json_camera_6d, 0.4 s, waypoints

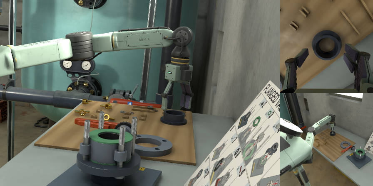R 125 45 1351, -9 98 20, 78 -5 62, 90. Base. Camera 376, 8 -98 -20
{"arm": {"position": [0.125, 0.045, 1.351], "rotation": [-0.617, -0.213, 0.757, 0.782, -0.054, 0.621], "gripper": 0.090}, "base": [0.000, 0.000, 0.000]}

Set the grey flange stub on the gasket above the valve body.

{"arm": {"position": [0.123, 0.076, 1.359], "rotation": [-0.623, -0.209, 0.754, 0.778, -0.065, 0.625], "gripper": 0.090}, "base": [0.000, 0.000, 0.000]}
